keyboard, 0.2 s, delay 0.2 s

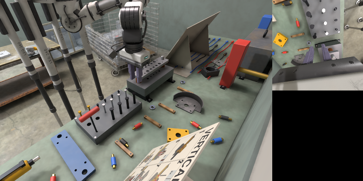R -18 339 511, 1 100 1, -73 0 69, 27. Base. Camera 1343, -3 62 78, 100 5 0

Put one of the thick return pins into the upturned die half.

> f8 s1
